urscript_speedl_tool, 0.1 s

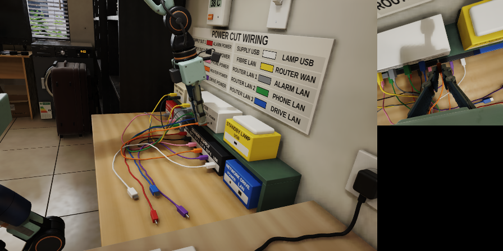R 55 251 724, 30 95 11, 36 0 -93, 11. Camera 1129, 3 36 93, 100 -8 0

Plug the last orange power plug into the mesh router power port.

speedl(in_tool([0.018, 0.001, 0.007, 0.03, 0.01, 0.13]), a=5)
rq_move(255)
